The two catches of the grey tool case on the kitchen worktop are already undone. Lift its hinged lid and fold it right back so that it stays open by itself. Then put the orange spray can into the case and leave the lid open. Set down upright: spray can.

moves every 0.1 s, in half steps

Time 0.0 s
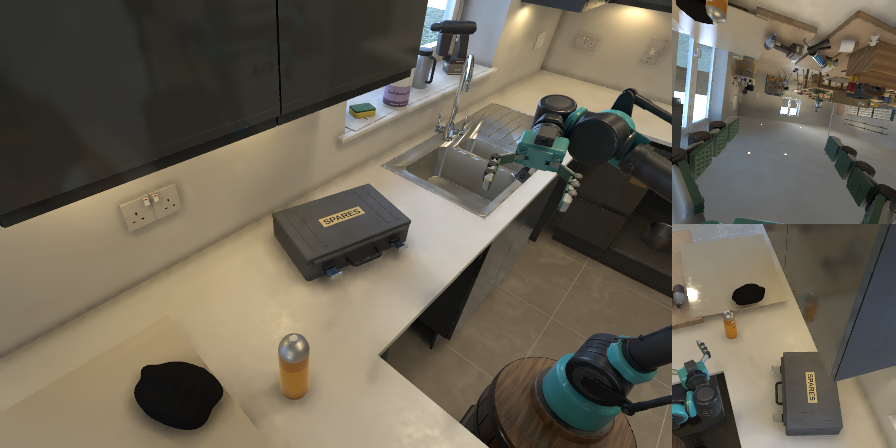C540 R586597389452521415586494450116

R500498498500500500460
R495510505504498501460
R486530515512498501460
R480544524523496500500
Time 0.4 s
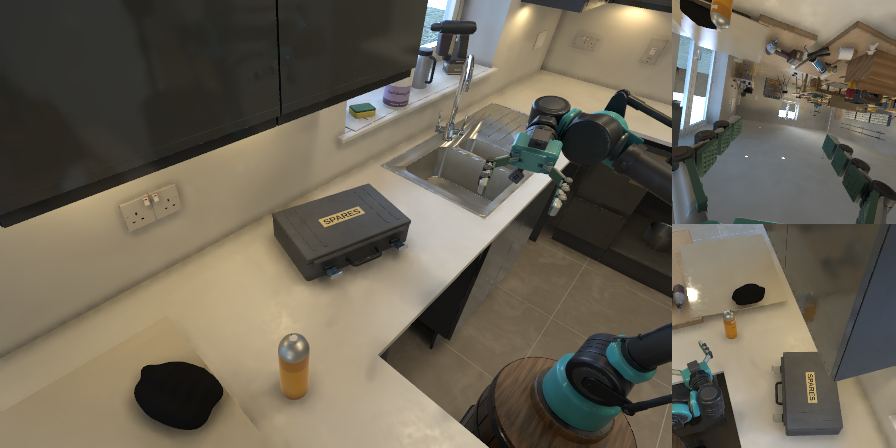C540 R584602391453526416587498451106

R480548524533494500460
R479548526539494502460
R481546524539492502460
R480546524539492500460
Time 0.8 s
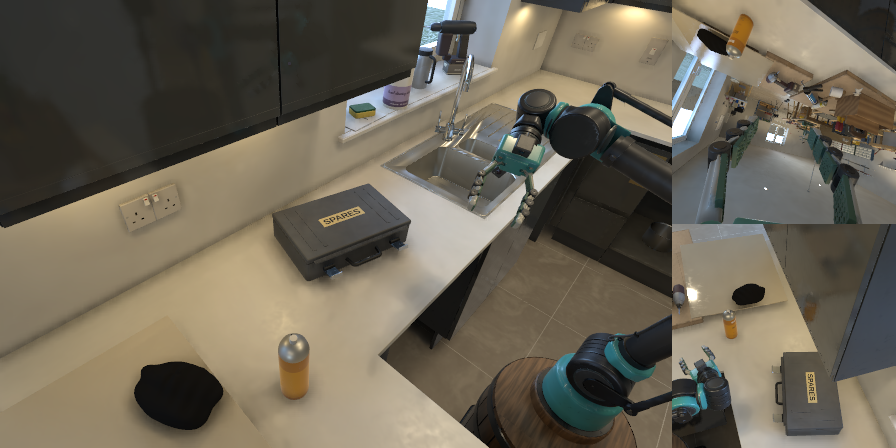C540 R580611396457544421589509456074

R480546524541494500460
R481544524541494502460
R481544526539492502460
R479546526539492500462
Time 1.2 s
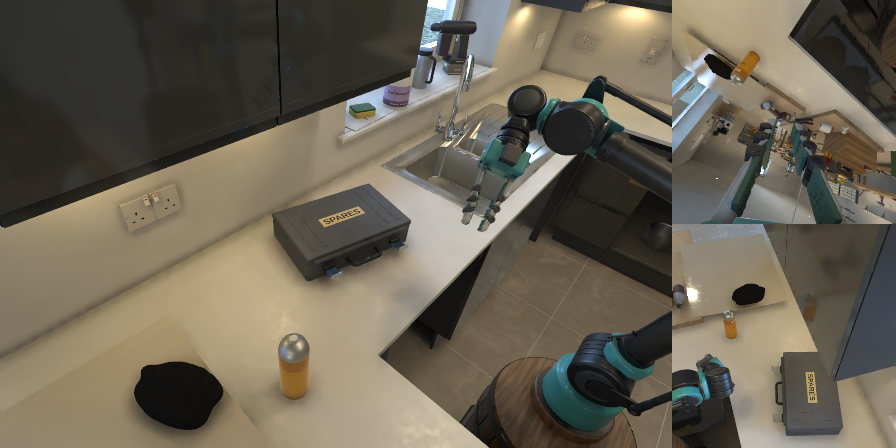C540 R575623402461567437592523467016

R479546526539494500500
R480544524539494502500
R480544524541494502500
R481544526541494502500
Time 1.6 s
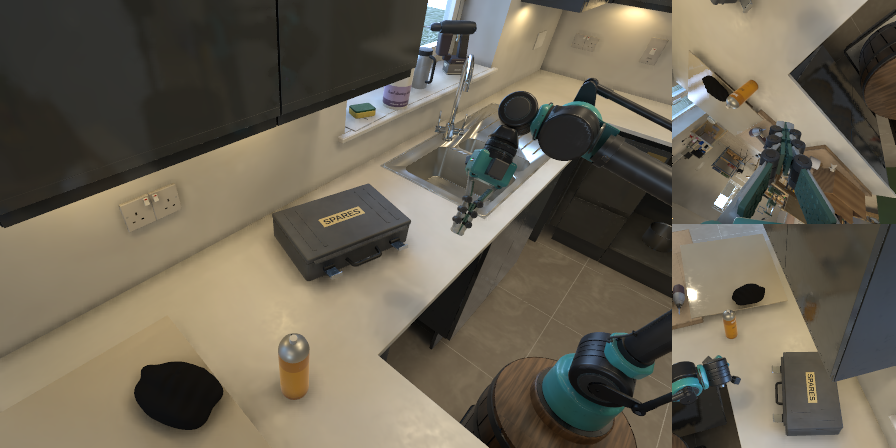C540 R570633407463582457593531480000

R481544526539492502500
R479544526539492502500
R479542526539494502500
R481542526539494502500
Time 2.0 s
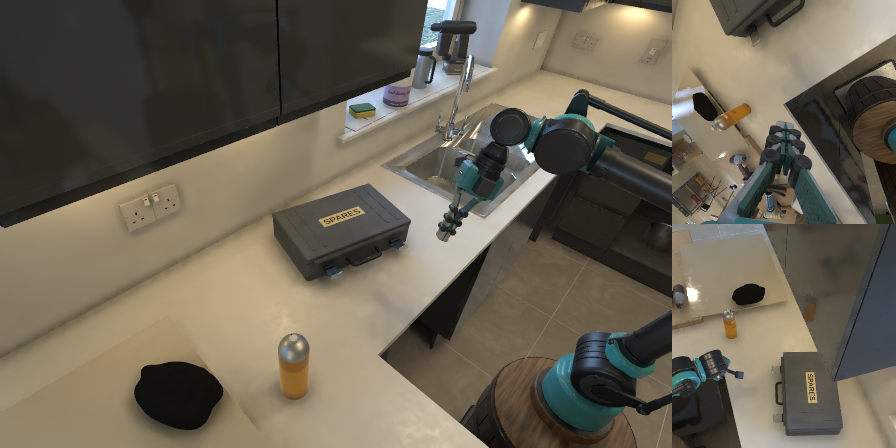C540 R566643413464591479593536495000

R481544526541492502500
R480544524541492502500
R480542524539494502500
R479542526539494502500
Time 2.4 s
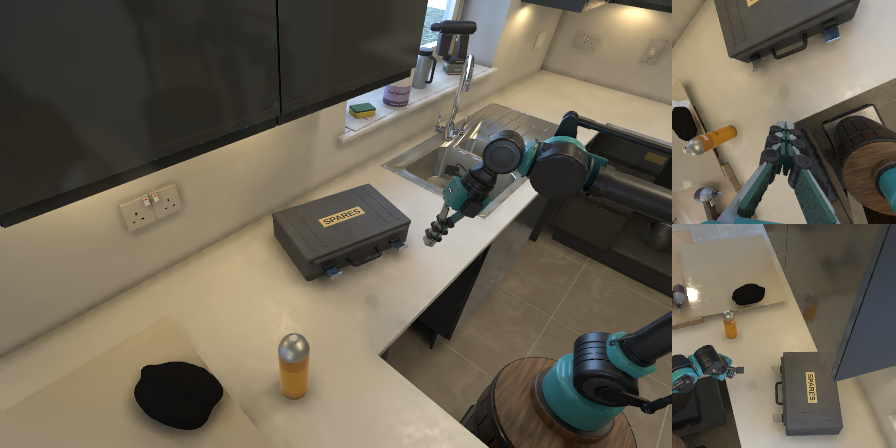C540 R561651418464593501593536509000

R481542526539492502500
R481542526539492502500
R479542526539494502500
R479542526539494502500
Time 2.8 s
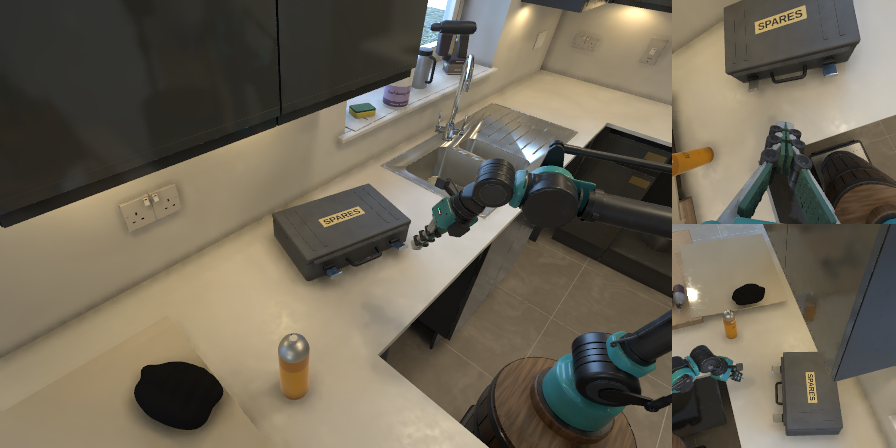C540 R557661424462589525592532524000

R480542524539492502500
R480542524539492502500
R479542526539492502500
R481542526539492502500
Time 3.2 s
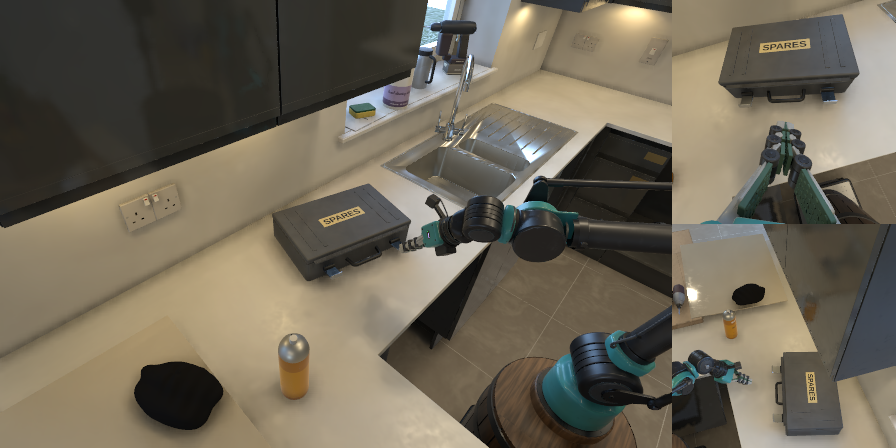C540 R551672431459576549589523539000

R481540524539494502500
R480540524539494502500
R479542526539492500500
R479542526537492499500
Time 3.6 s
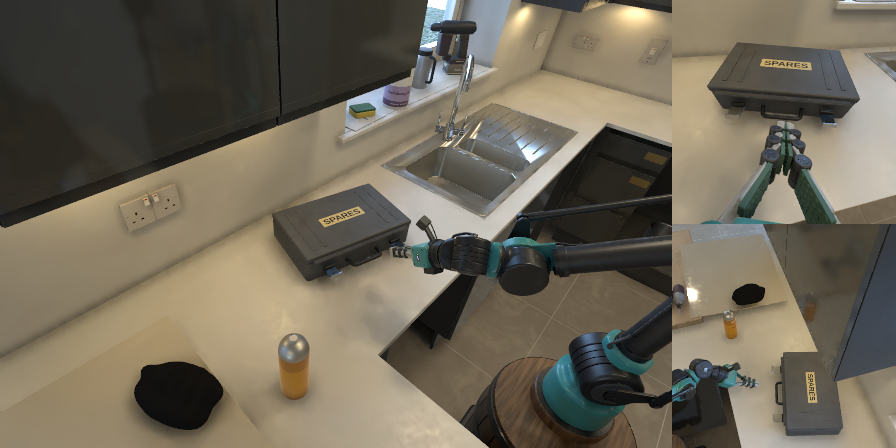C540 R547681436455559567587511549000

R479544528537494501500
R477548527532494502500
R475550527525494500500
R477548527515496500500
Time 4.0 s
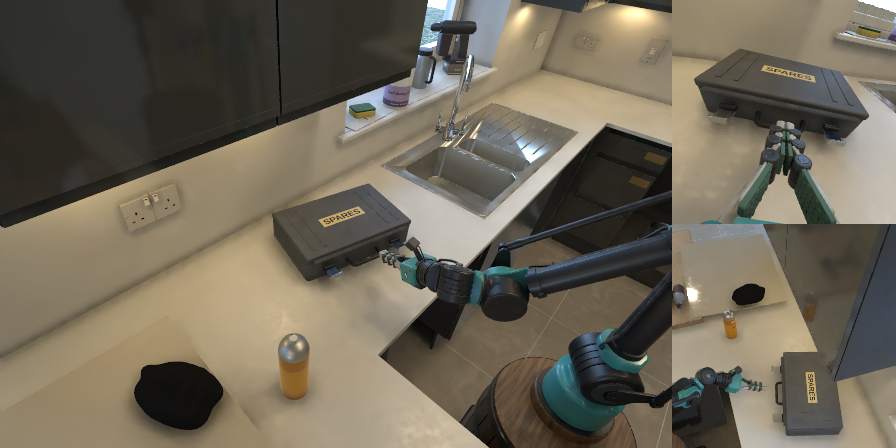C540 R541692442451543576584500554000

R479544526
R487530517
hold
hold
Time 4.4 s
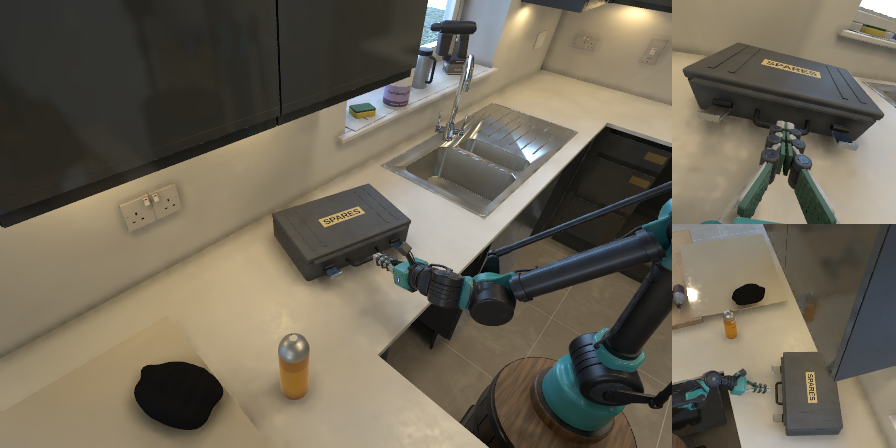C540 R539697445451542576584500554000

hold
R500498498
R498500501
R489508518
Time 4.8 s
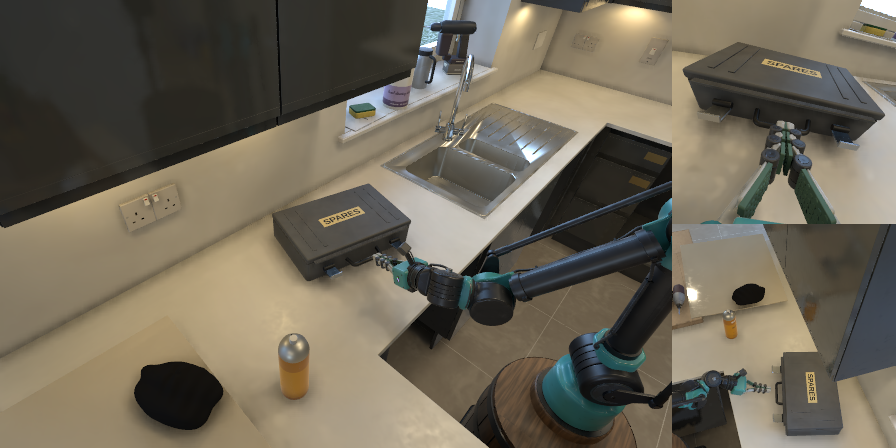C540 R539698446451542576584500554000

R479514532500502500500
R473518541
R471518542
R476514537
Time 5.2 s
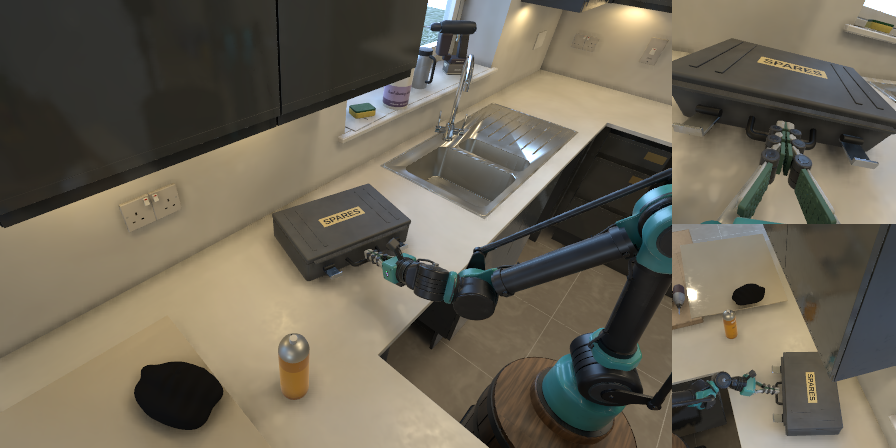C540 R533702454452542577585500553000

R483504527
R493488513
R499476504
R502470500
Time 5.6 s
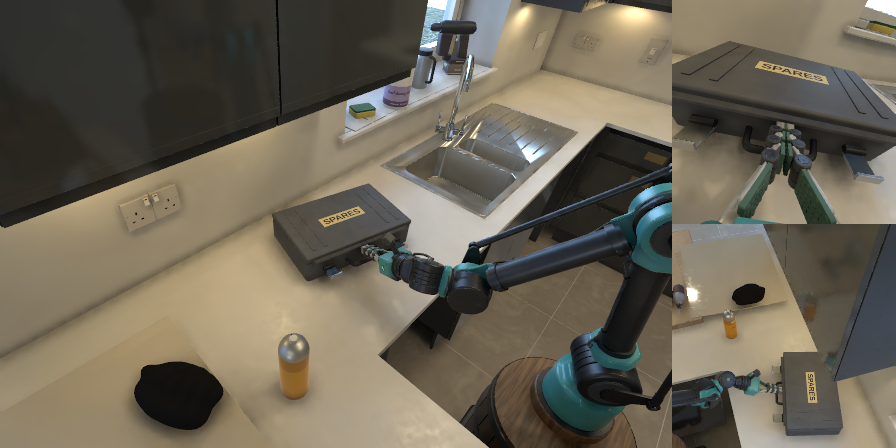C540 R531700457452543577585500553000

R502468500
R499466504
R498462508
R495456511
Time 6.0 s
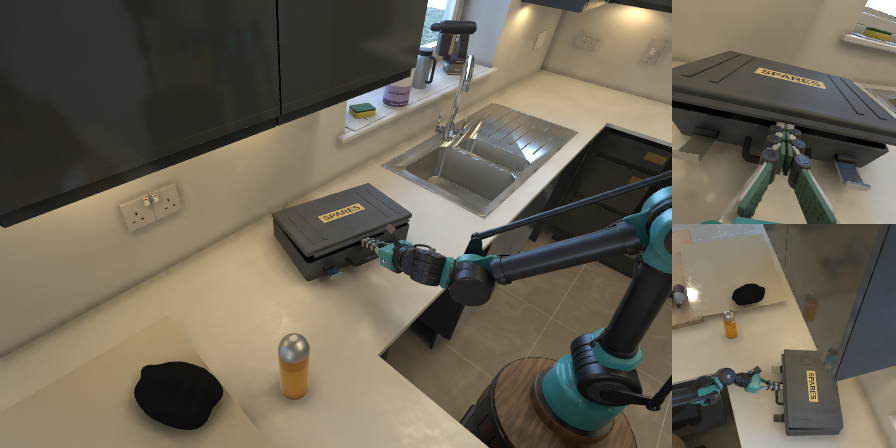C540 R531694458452543577585500553000

R492450515
R486442521
R482432529
R479424536
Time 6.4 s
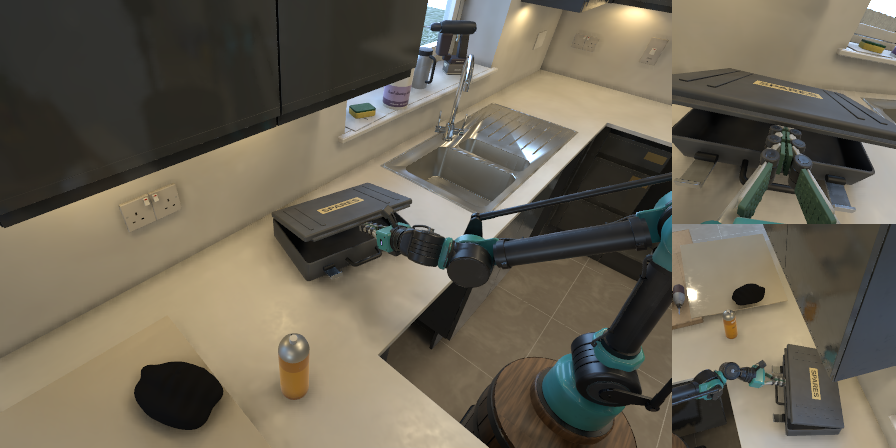C540 R527680463452543576585500553000

R475420541
R472422546
R468426552
R465430555
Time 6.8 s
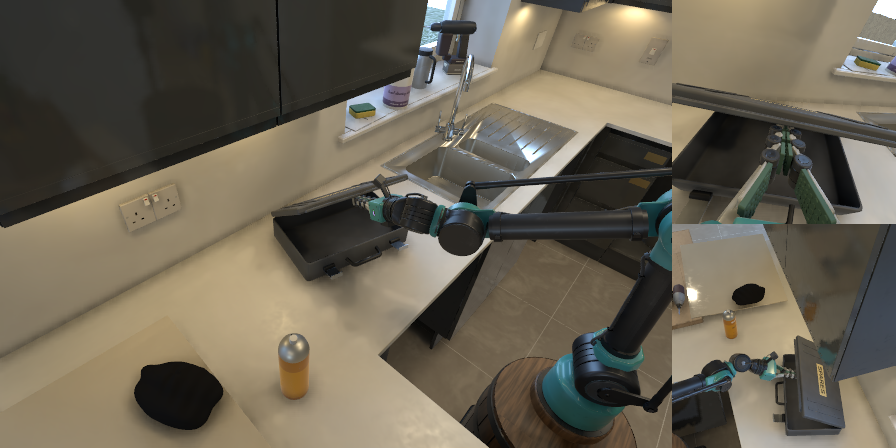C540 R522666472452543576585500553000

R465434557
R462438560
R459444566
R458452570
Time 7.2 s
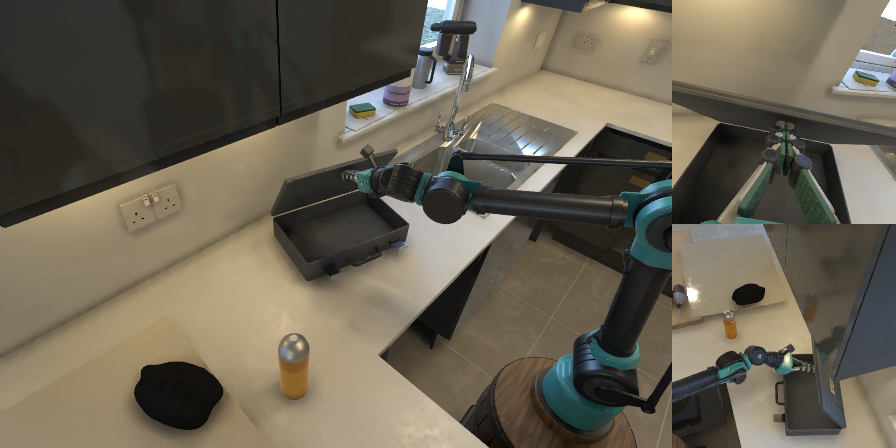C540 R512652487452543576585500553000

R455460571
R455470573
R455478571
R460486566
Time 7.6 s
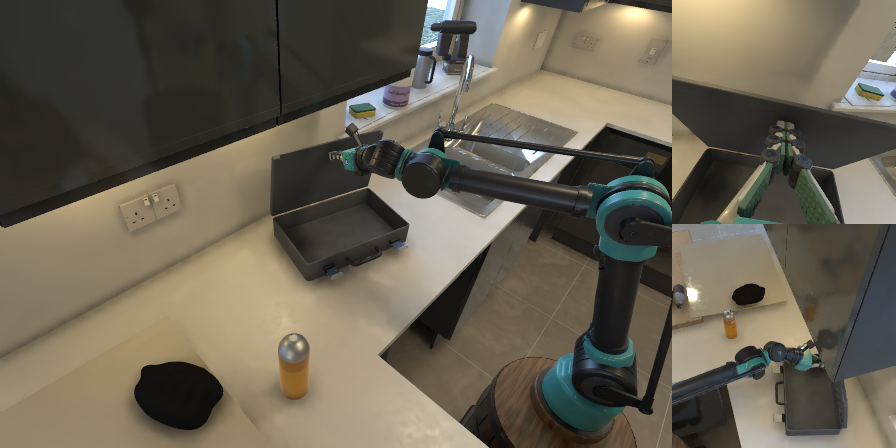C540 R504647500452543576585500553000

R464492559
R468496552
R472500545
R479502536
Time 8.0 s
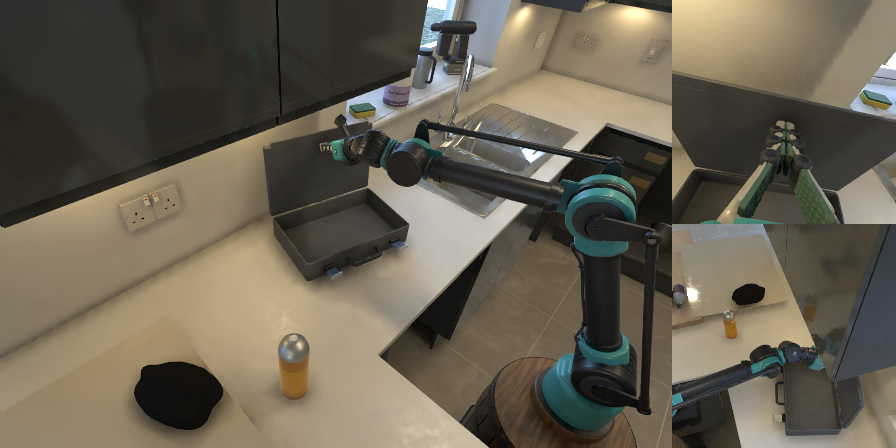C540 R496647513452543577585500553000

R484502529
R492498515
hold
hold
hold
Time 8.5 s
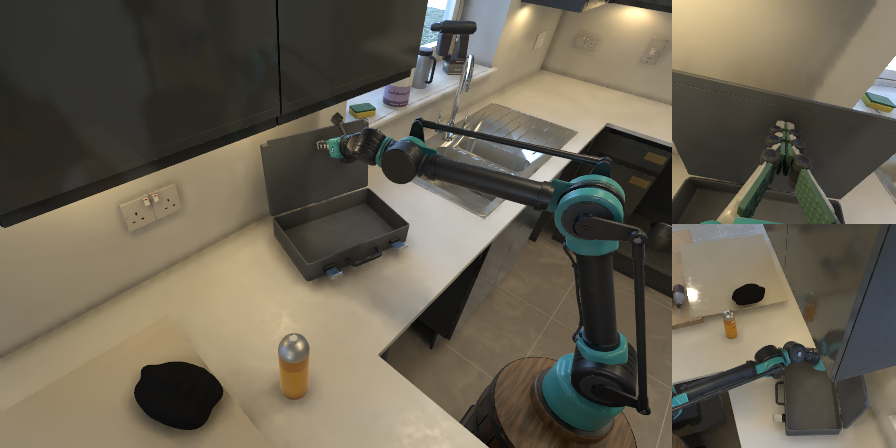C540 R494647516452543577585500553000

hold
hold
R503494497
hold
R503494497
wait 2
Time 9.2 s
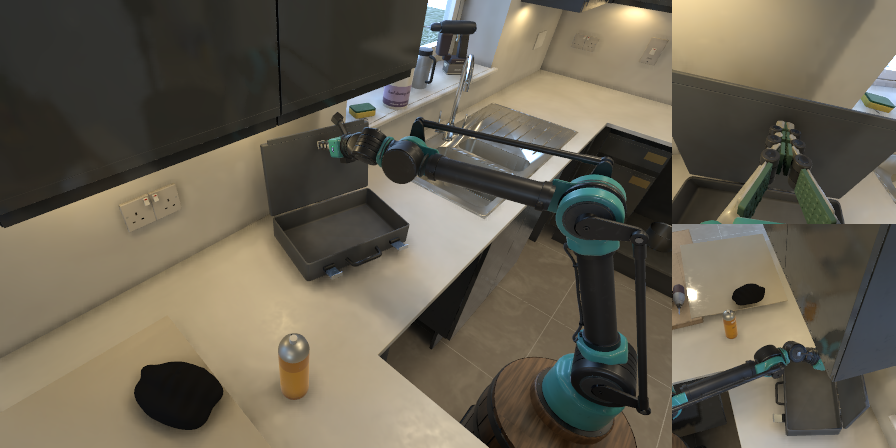C540 R494647515452543577585500553000

R513498474500500500540
R524498444500500500540
R529500417499496498540
R525502401497490495540
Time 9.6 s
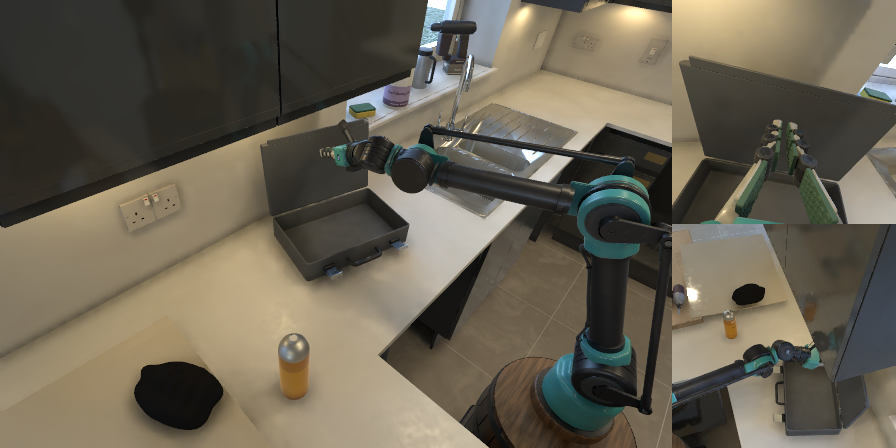C540 R498647503451543575583499555014

R517504391496482491540
R512506388493476486540
R506508388491474485540
R502508385491474485540
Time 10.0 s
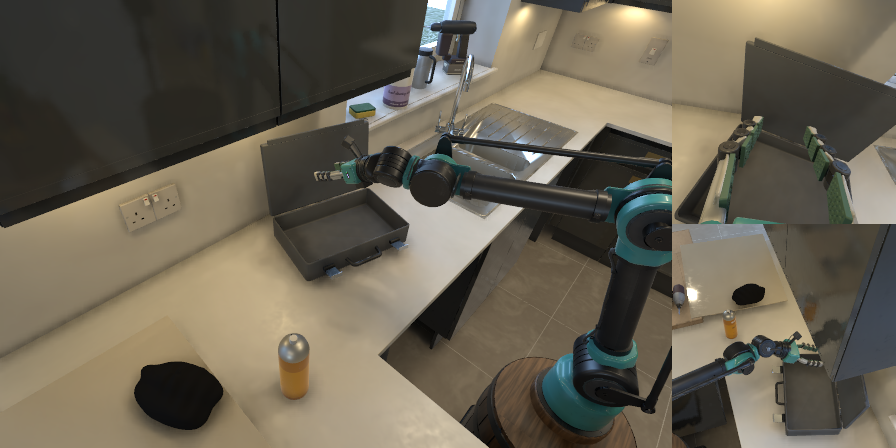C540 R500649479443551565573495568070

R500508386492474483540
R500508386492472483539
R500508386490472483500
R500508385489472485500
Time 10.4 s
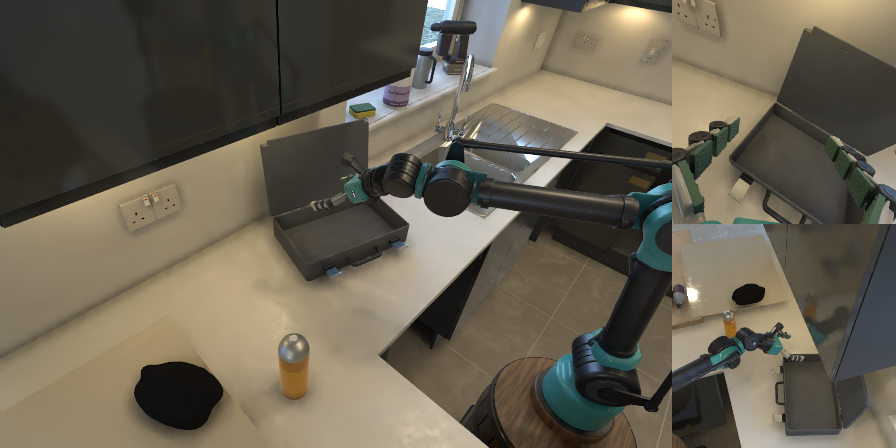C540 R500652455439561550558491581116

R499508384491472485500
R498508386491472485500
R500508386492474483500
R500508386492474483500
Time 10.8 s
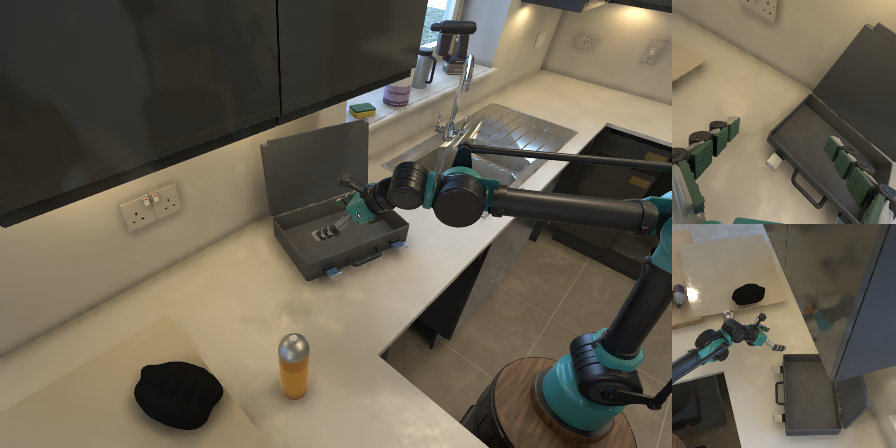C540 R500654431438570535540490591116

R500508385489472485500
R500508385489472485500
R500508385492472483500
R498508386492472483500
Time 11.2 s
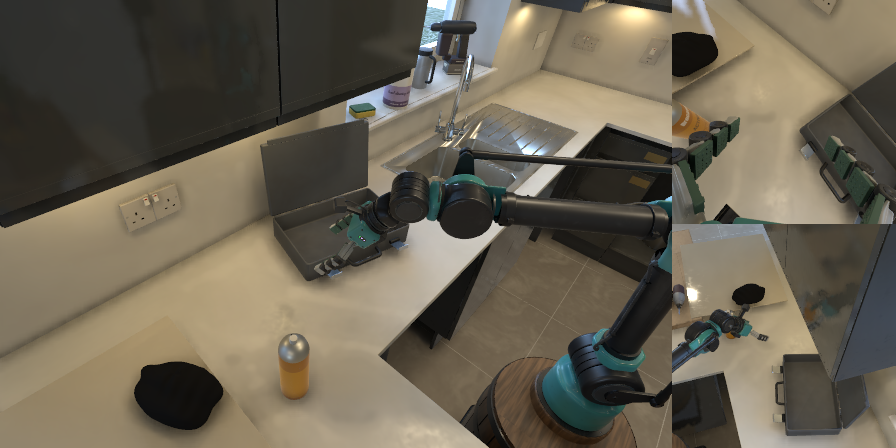C540 R500657407441579519521492597116

R498508386489472485500
R500508386489472485500
R500508385491472485500
R500508385491474485500
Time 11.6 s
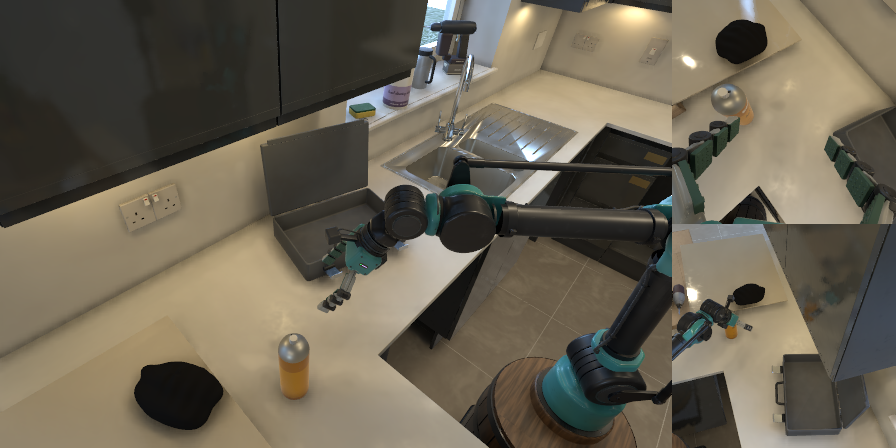C540 R500659383448585504501496600116

R499506388493480488500
R500506395494486490500
R502504412495492495500
R502504435
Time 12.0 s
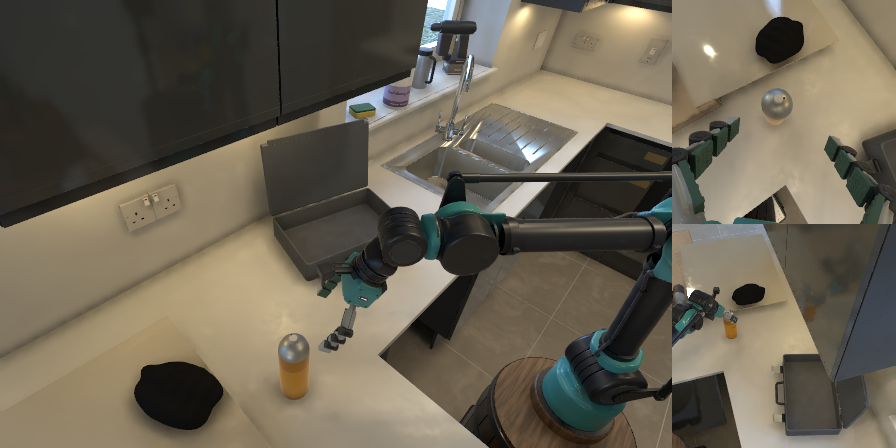C540 R500661362453588497493499600116

R501500465
hold
hold
hold
hold
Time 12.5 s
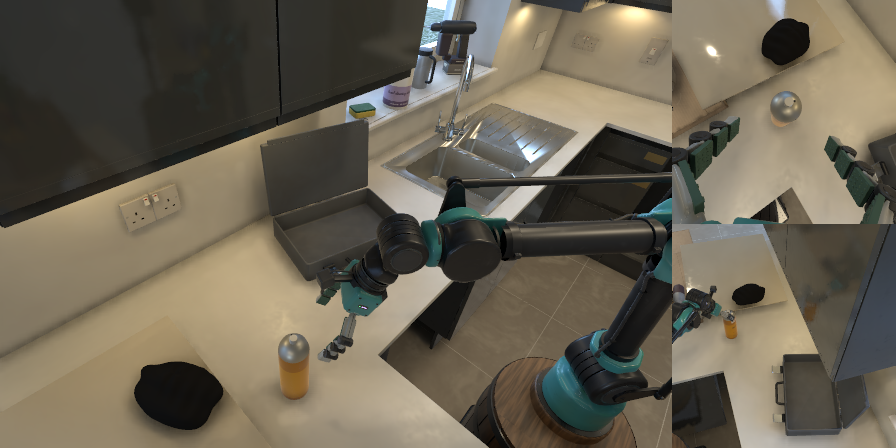C540 R500661359453588496492500600116

hold
R501498502
hold
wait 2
R492520500500498500488
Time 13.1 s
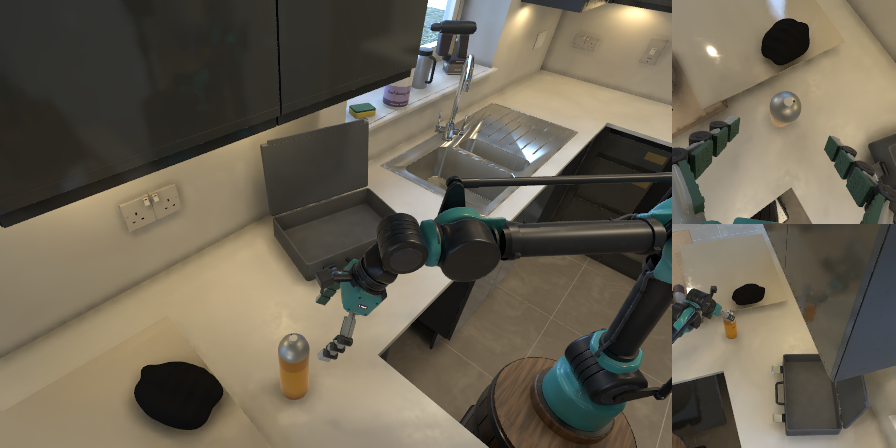C540 R500661360453588496492500600116

R478546498
R466566497
R462576496
R460578496
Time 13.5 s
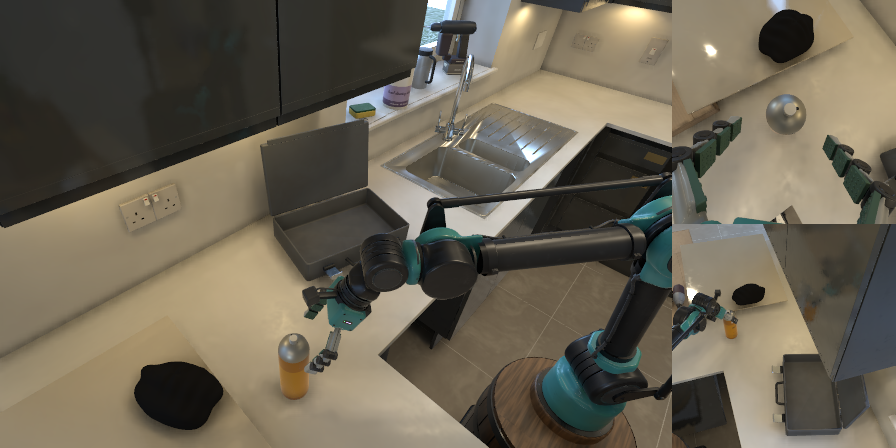C540 R493675359453588496491500600108

R462572496
R472556497
R482540499
R492518500
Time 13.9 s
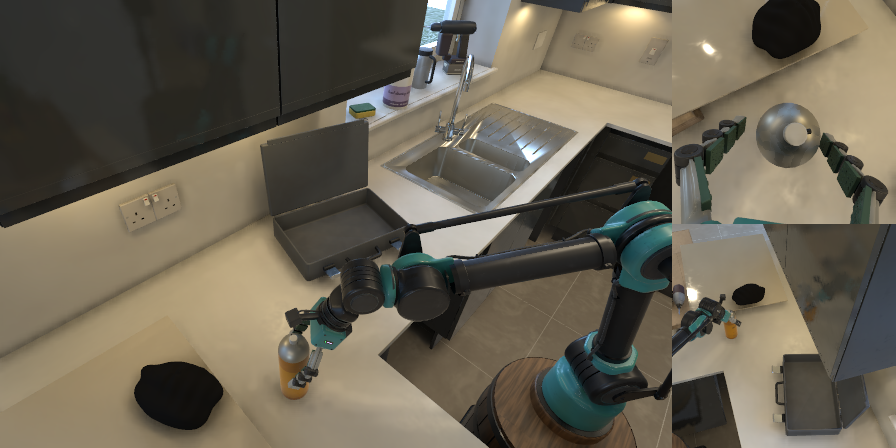C540 R486688358453588496491500600104

R498504500
hold
hold
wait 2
R502496500502500500460
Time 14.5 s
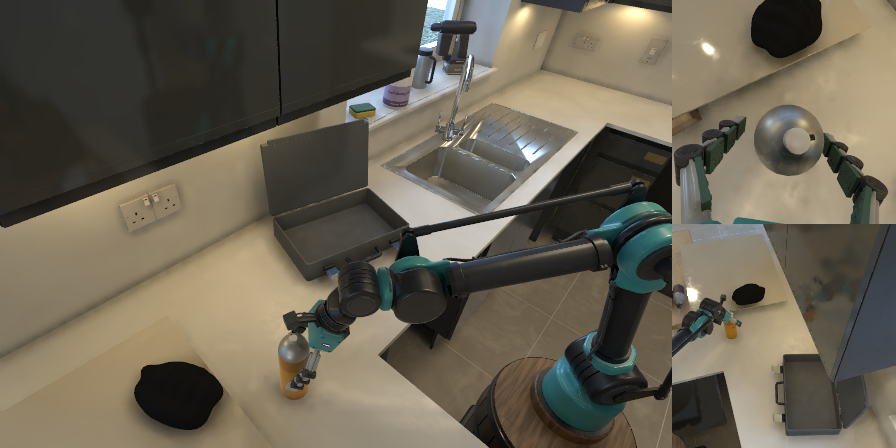C540 R485689358453588496491500600104

R502496500502500500460
R502496500500500500460
R504496501
hold
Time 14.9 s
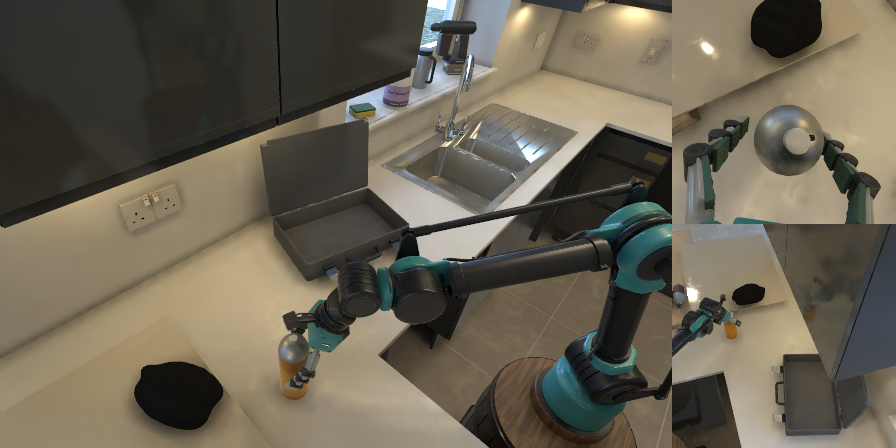C540 R485689358453588496491500600092

R502496500500500500460
R502496500500500500463
hold
hold
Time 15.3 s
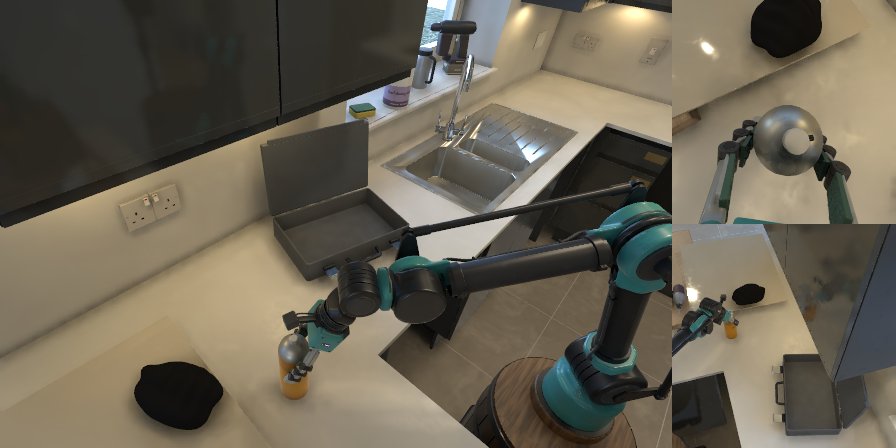C540 R485689358453588496491500600063

hold
hold
hold
R502484500
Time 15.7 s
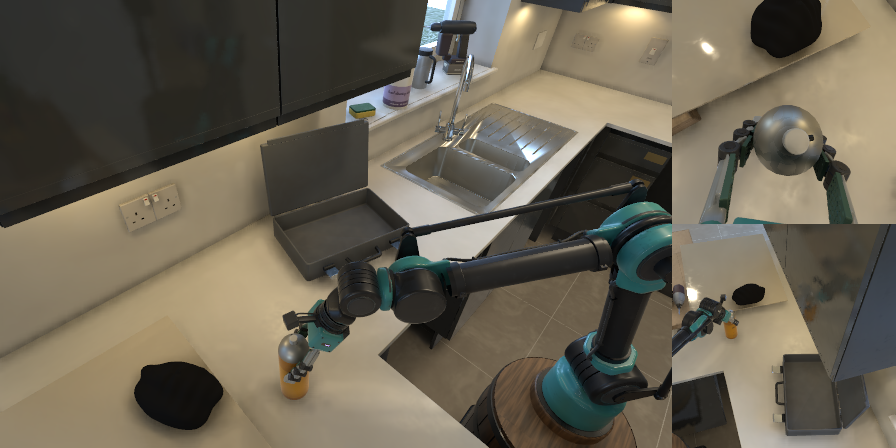C540 R485689358453588496492500600062

R502462500
R505434503
R506408510500504502500
R510400527500508502500
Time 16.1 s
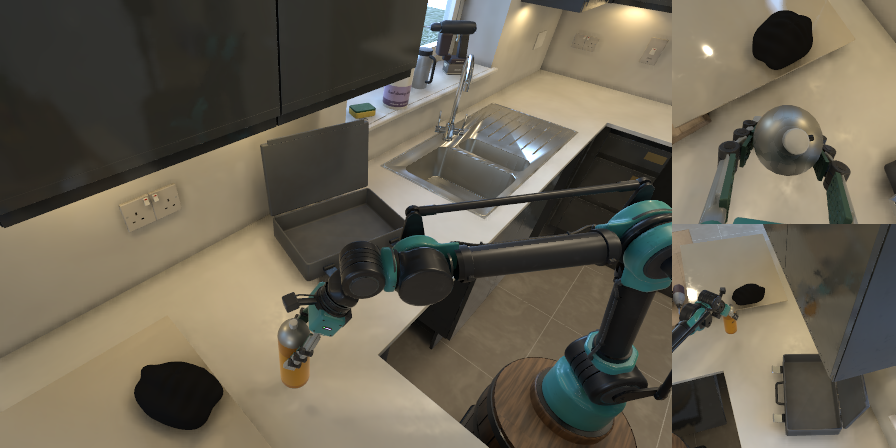C540 R486674360453588497493500600062

R515410553500512502500
R522432578500516502500
R525458595500518500500
R527480604502518500500
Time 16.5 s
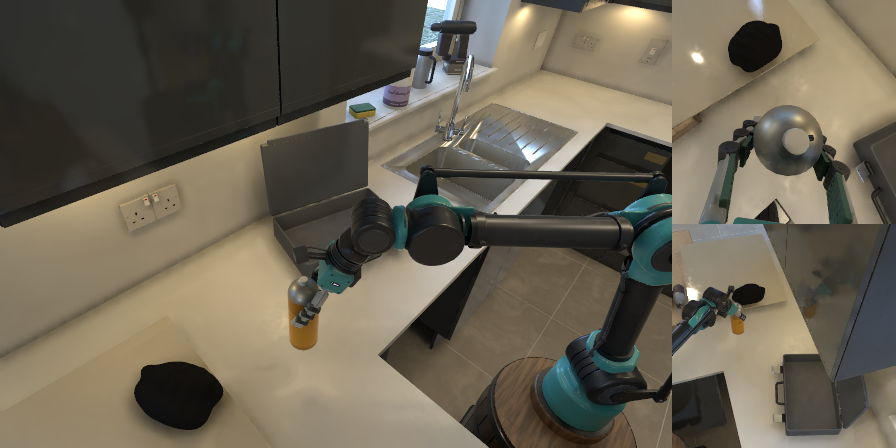C540 R490662377453588502505500600062

R528492608502518500500
R530496609502518500500
R530496609500518500500
R528496608500518500500
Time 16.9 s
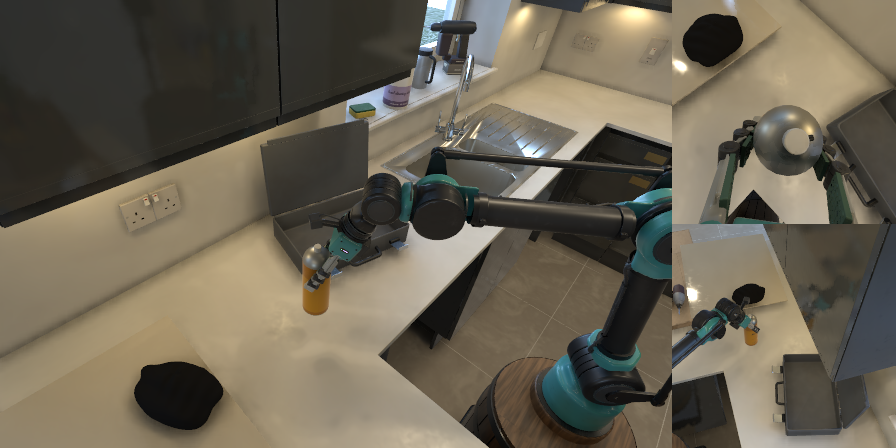C540 R495662400454588508518501598062

R528496608502520500500
R529496606502520500500
R529496606502518500500
R528496608502518500500
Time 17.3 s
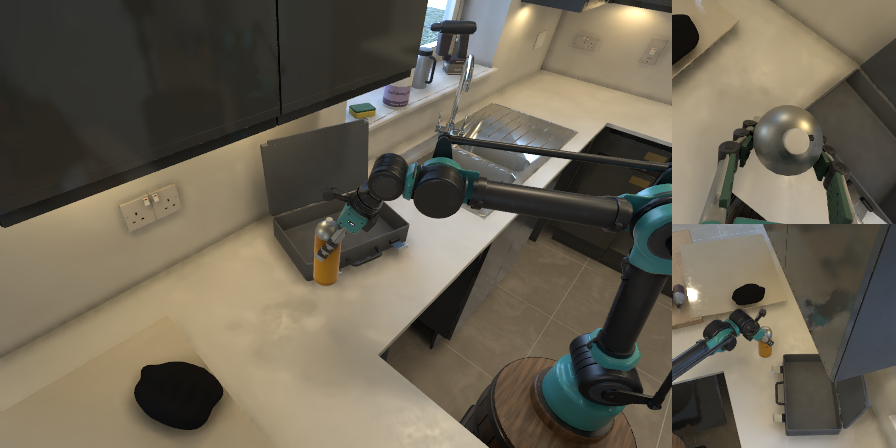C540 R501662423455588514531500595062

R528496608500518500500
R529496606500518498500
R529496606502518499500
R527494606502520500500
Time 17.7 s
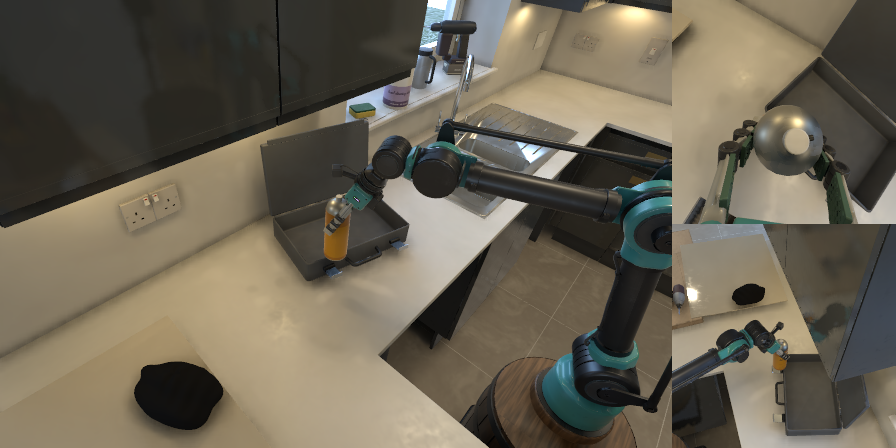C540 R507662446458588520543500590062

R527494606502520500500
R529498606500518500500
R529500606500516500500
R526512600502514500500
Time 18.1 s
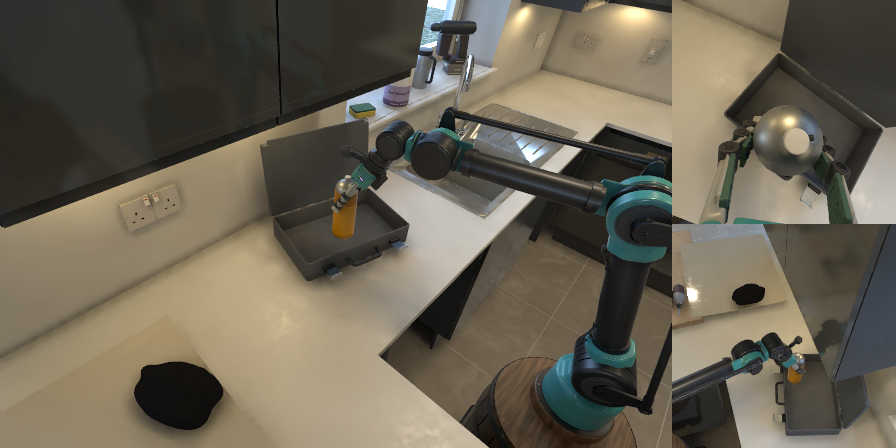C540 R512663469460588525554501584062

R525532589502510500500
R518546567
R511550538
R505538514
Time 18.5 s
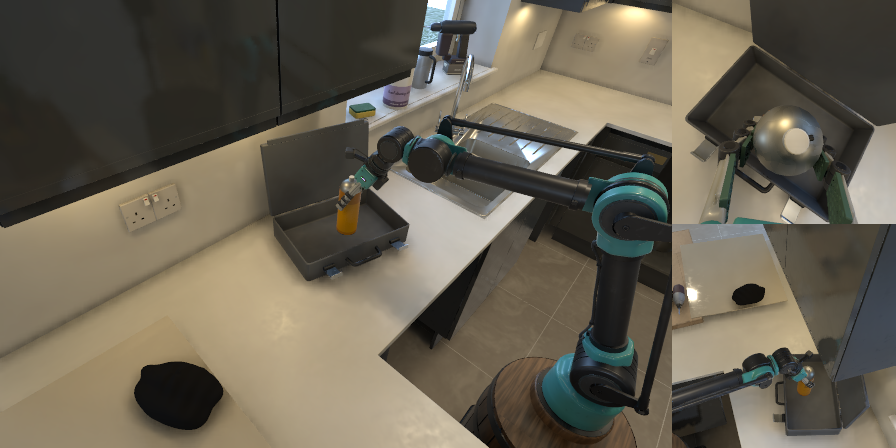C540 R515674482461588527557500582062

R502516500
hold
hold
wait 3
R501494496
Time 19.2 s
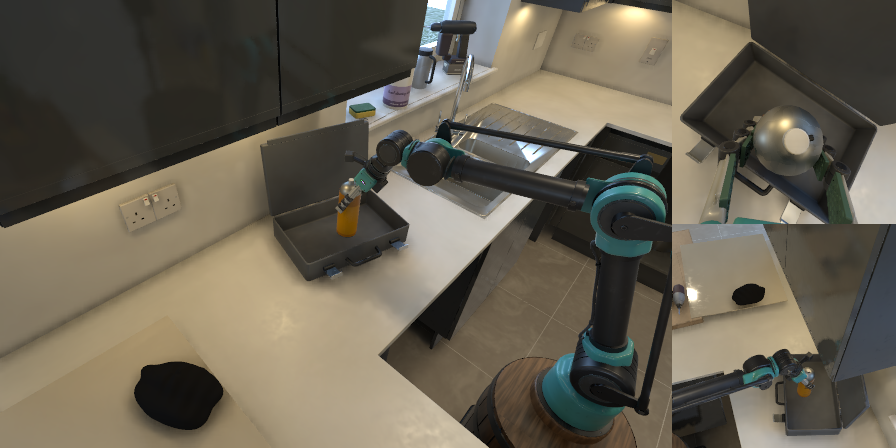C540 R515675482461588527557500582062

R500494494
hold
hold
hold
